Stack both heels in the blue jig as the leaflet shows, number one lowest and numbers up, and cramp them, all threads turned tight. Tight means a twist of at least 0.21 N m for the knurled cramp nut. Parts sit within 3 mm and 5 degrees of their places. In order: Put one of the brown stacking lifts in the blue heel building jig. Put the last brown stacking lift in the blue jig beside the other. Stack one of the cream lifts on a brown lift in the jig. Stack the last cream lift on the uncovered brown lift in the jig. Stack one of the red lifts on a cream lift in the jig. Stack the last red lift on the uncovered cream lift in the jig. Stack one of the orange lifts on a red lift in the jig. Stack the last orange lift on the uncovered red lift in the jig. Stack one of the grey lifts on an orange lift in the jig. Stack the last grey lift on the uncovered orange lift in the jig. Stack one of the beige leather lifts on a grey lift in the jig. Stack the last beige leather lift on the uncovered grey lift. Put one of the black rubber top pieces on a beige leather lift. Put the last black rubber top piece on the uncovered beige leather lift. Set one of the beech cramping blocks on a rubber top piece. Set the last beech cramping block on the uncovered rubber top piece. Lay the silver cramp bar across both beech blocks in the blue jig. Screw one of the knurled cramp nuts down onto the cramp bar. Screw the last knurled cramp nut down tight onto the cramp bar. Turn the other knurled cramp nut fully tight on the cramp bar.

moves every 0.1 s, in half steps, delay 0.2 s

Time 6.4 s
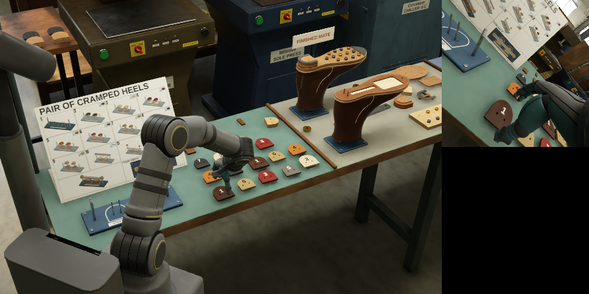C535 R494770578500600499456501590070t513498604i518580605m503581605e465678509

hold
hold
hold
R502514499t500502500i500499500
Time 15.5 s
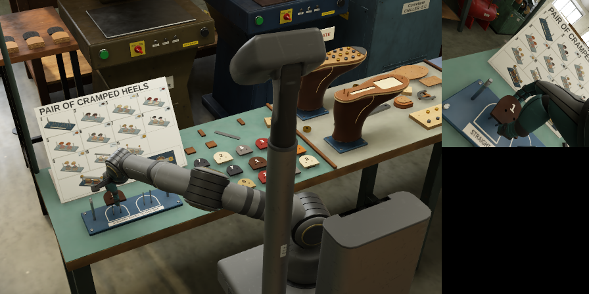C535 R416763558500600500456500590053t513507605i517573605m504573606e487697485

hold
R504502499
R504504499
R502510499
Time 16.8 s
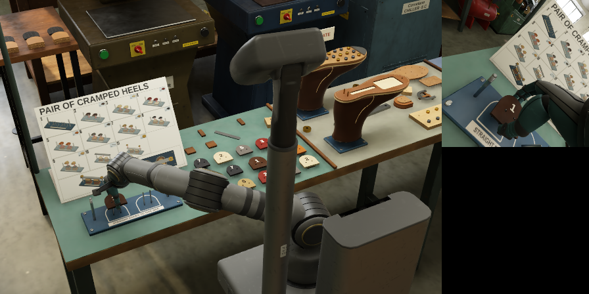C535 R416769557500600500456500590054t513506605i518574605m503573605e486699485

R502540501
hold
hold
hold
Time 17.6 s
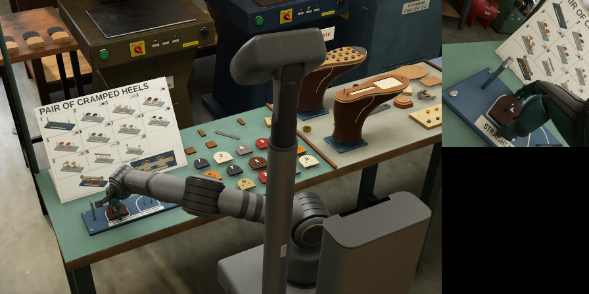C535 R416776557500600500456500590065t513500605i518580606m503577605e485702486

R500428500500500500500m500501500
R503404503t500501500m500498500
R520392511t500501500m500497500e524454494
R543398524
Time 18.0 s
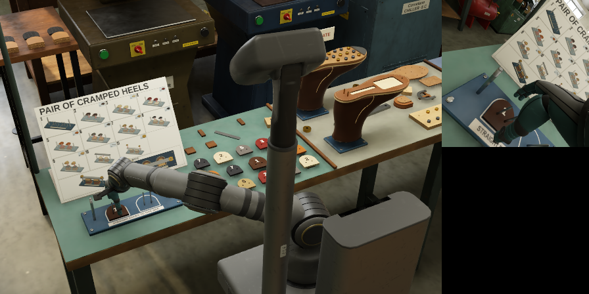C535 R416766557500600500456500590072t513497605i518581605m503583605e487697485

R572424540500502500500
R598456553m500499500
R612480561
R616494564500502500500
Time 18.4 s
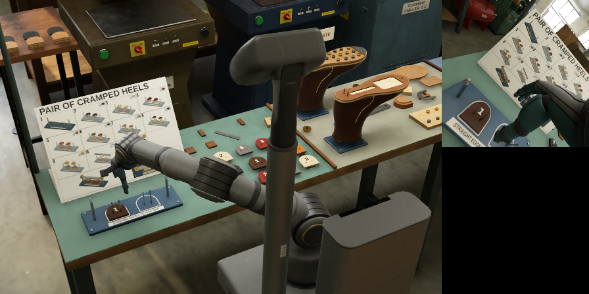C535 R427751563499600500456500590070t513498605i518581605m503581605e494687485

R618498564
R618500564499504498500
R618500564
R618500564
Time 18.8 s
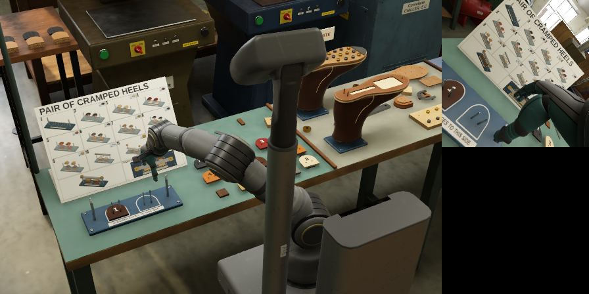C535 R448751574499600500457500590070t513498605i518581605m503581605e503677491

R619500565500502500500
R618498564
R618498564500504500500e548478544
R618500564e546484543
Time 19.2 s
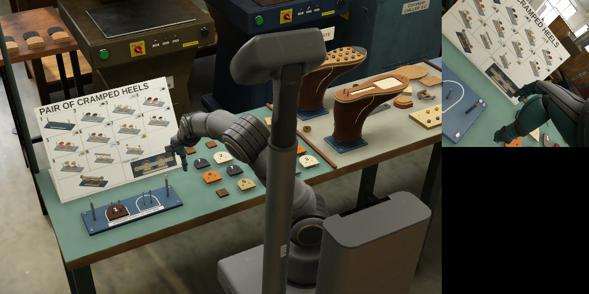C535 R468751586500600500459500591070t513498605i518581605m503581605e513670499

R618504564e544488545
R618508564500502500500
R616518564
R612530563500502500500
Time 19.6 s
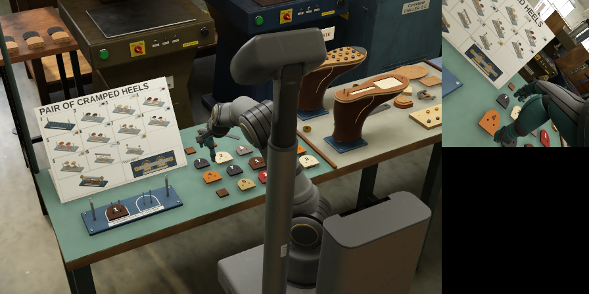C535 R489751597500600500460500592070t513498605i518581605m503581605e521668508

R608544560
R605556557500502500500
R600562553
R591562549500502500500
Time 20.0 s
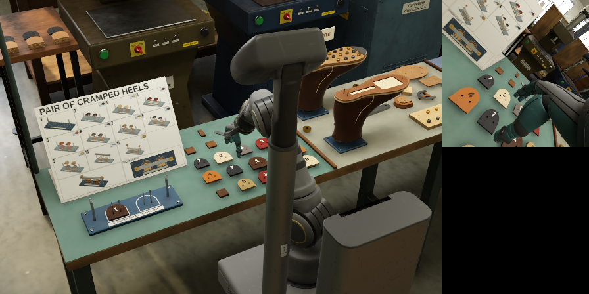C535 R509758608500600500461500592070t513498605i518581605m503581605e527670519

R573554538e521530555
R551546528502502501500
R529532516
R514520508
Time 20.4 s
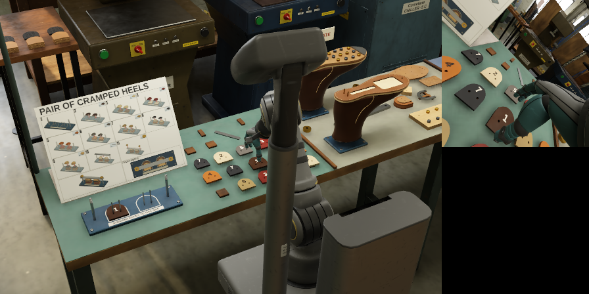C535 R522769615500600500462500592070t513498605i518581605m503581605e531675530

hold
hold
hold
hold
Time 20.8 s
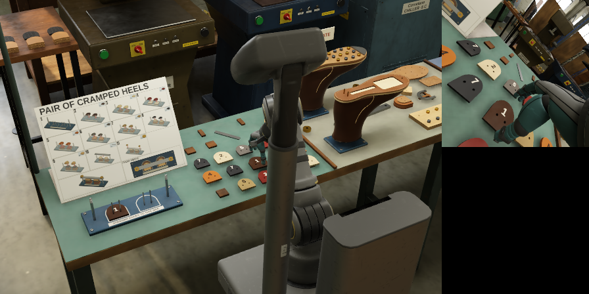C535 R524771616500600500462500593070t513498605i518581605m503581605e532676531

hold
R500500500
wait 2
R500516500498500499500t500502500i500499500m500499500
R500530500498498499500t500511501i500493501m500496500
R500538500t500502500i500499500m500499500
R502532501t500511500i500493500m500495500
R500520500t500496499i500502499m500501500
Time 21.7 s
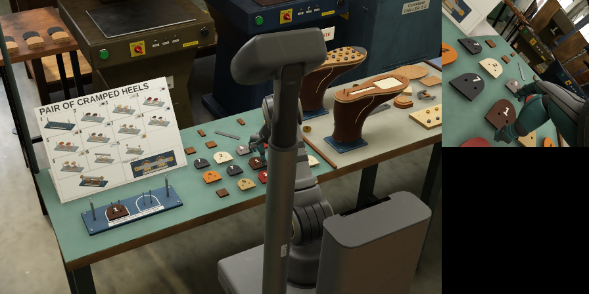C535 R524775616500600499462500592062t513503605i518577606m503579605e532678534

R500508500m500501500
R500502500t500493499m500502500
Rt500497500
hold
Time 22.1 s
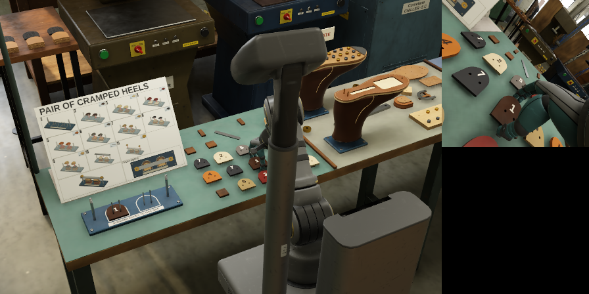C535 R524778616500600500461500592064t513502604i518578605m503579605e533679535

Rt500504500i500496500m500497500
Rt500505500i500494500m500495500
R500502500t500505500i500494500m500495500
Rt500505500i500496500m500495500
R500500500t500508500i500495500m500498500
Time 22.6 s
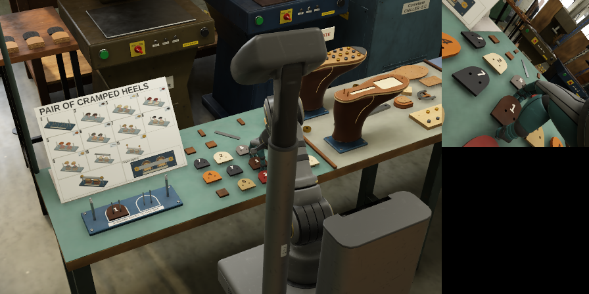C535 R524778616500600500461500592059t513503604i518574605m503576605e533679535

R500492500t501518499i500488500m500495500
R498482499t502528496i500482498m500492499
R486466492t502525497
R469452484t502523497i499483498m500492499
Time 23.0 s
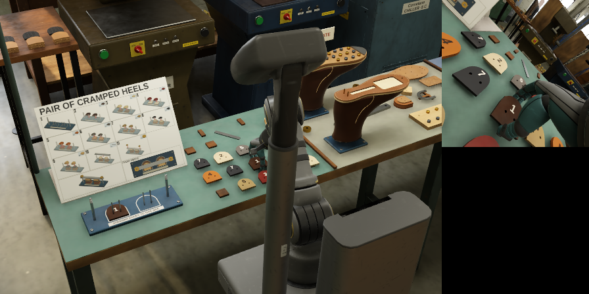C535 R524778616500600500461500592053t512506604i518572605m503573605e533678534

R446440471t501519498i499486499m500493499
R426434460500498500500t501516498i499489499m501495499
R413430452t501514499i499490500m501496500
R408430449t501512499i500491500m501497500
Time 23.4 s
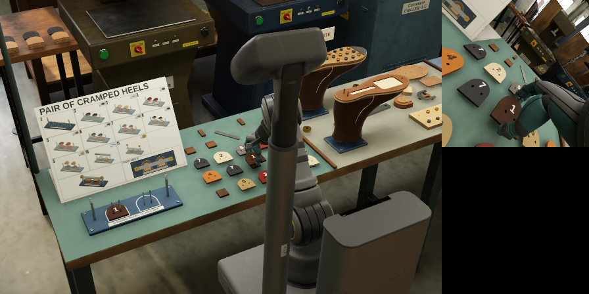C535 R517769612500600500461500592053t513506605i518572605m503572605e529673526

R404436448500498500500t501511500i500492500m500497500
R399442444t501510500i500492500
R395454443498498499500
R392464440498498499500t501513499i499491499e460498440
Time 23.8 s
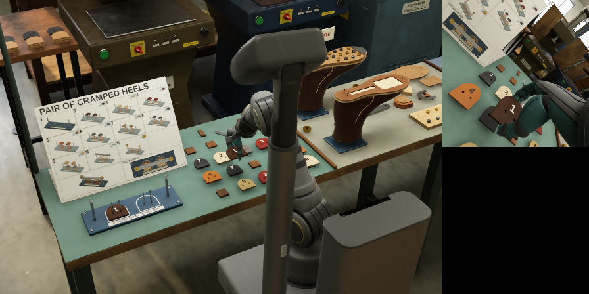C535 R501757603500600500460500592054t513506604i518572605m504572605e524668513

R390476440500498500500t501516499i499489499m500495499e455504445
R388486437500498500500t501517498e452510446
R386492437500498500500t501516499e449516449
R386498437500496500500t501515499i500490500m500496500e449522451
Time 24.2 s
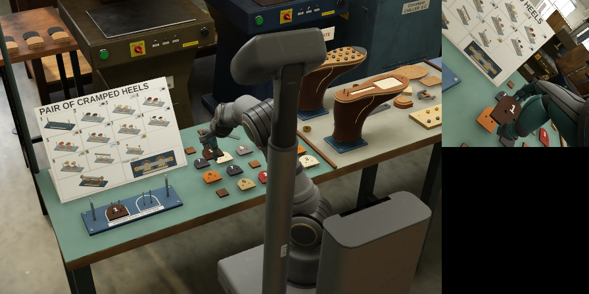C535 R481751592500600500459500591053t513506605i518572605m503572605e517668503

R386500437t501513500i500491500m500497500
R388500439t500512500i500492500
R388502439499498502500t500511500
R390510440499496502500t501514499i499490499m501496499
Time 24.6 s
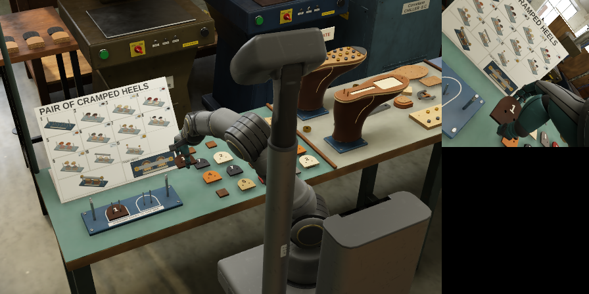C535 R461750581501600500457500591053t513506605i518572605m503572605e507673494

R403528445t501518498i499487499m501494499
R419546454t501520498i499486499
R447554472t501519498i499487499
R476554488t501517498i499488499m500495499
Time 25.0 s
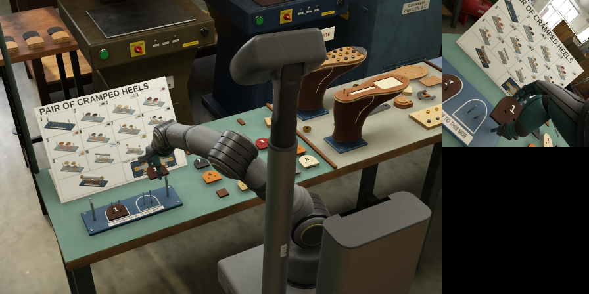C535 R442753571500600500456500590053t513506605i518572605m504572605e499680489

R496540499i500489499
R502524501t501515499m500496500
R502510501t501514499i500491500
Rt501512500i499492500m500497500
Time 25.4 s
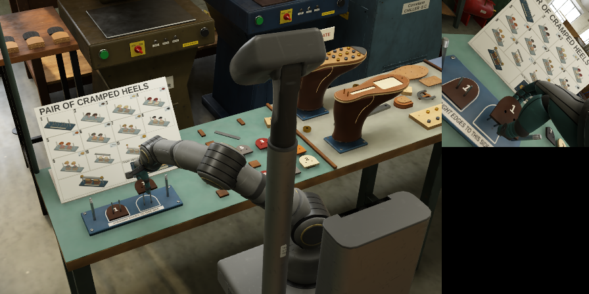C535 R437762568500600500456500590053t513506604i518572605m503572605e495684489

Rt501511500
Rt501510500
Rt501513499i500491499
Rt501517498i500489499m500495499
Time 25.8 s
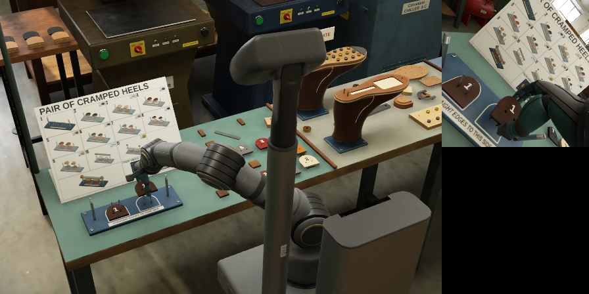C535 R437763568500600500456500590054t513506605i518572605m503572605e495684489

Rt501518498i500488499
Rt501517498
R503498503t501514500i499490500m501496500
Rt500512500i499492500m501497500
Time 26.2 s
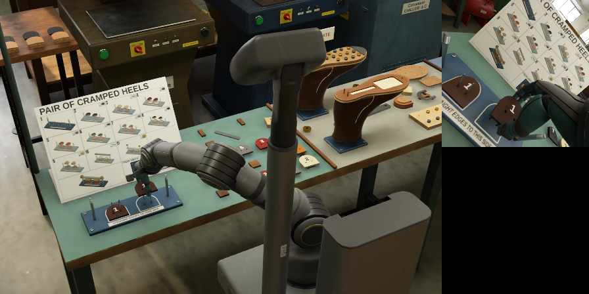C535 R437763568500600500456500590053t513506604i518572605m503572605e495684489

Rt500510500i499493500
Rt500512499i500492499
Rt501517498i500488499m500495499
Rt501518498
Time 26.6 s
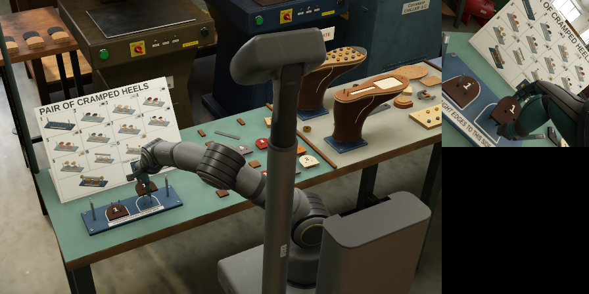C535 R437763568500600500456500590054t513506605i518572605m504572605e495684489

Rt501517498
R501502502t501514499i499490499
R501508502500502500500t501512500i499491500m500496500
R501512502t501510500i499492500m500497500
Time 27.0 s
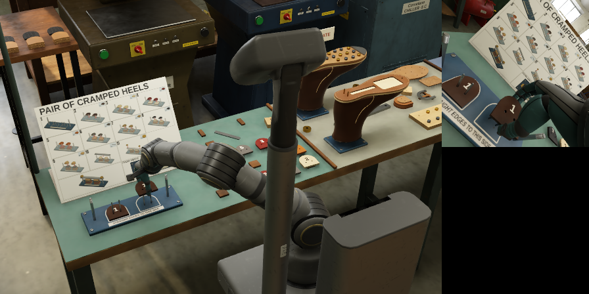C535 R437763568500600500456500590053t513506604i518572605m503572605e495684489

R502512501t501510500i499493500m500498500
R502508501t501511500m500497500
Rt501514499i500491499
Rt501515499i500490499m501496499
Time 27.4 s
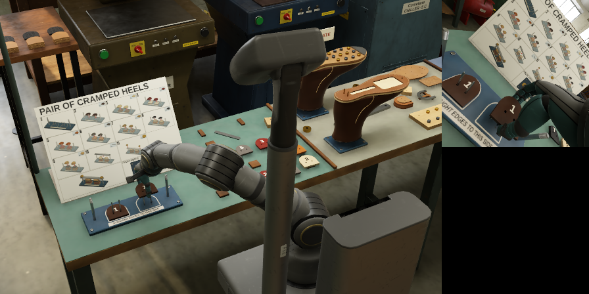C535 R437765568500600500457500590054t513505605i517572605m503572605e494685489

Rt501516499
Rt501515499
R502510501t500507500i500495500m500498500
R502530501t500499500i499500500m499500500
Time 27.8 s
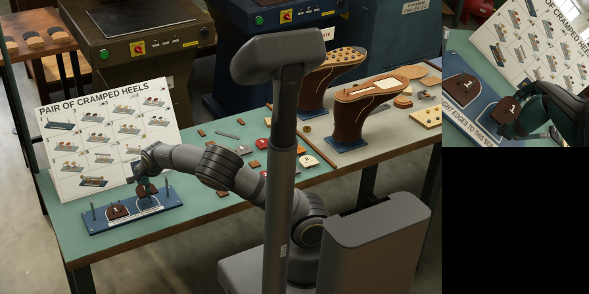C535 R437765568500600500457500590053t513506605i518572605m504572605e494685489

R501550502i500501500m499501500
R501560502t500499500i500501500m500501500
R502550501
R502528501
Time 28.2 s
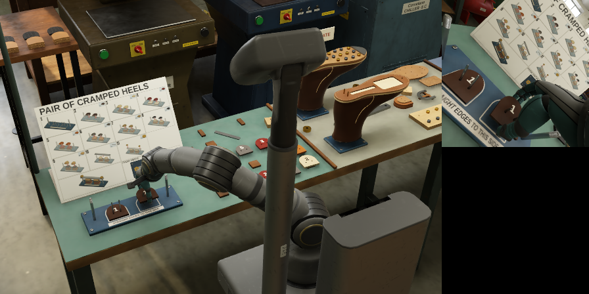C535 R437773568500600500457500590057t513504604i518573605m503573605e492688491

hold
hold
Rt500498500i500503500m500503500
R500494500t500494500i500506500m500508500
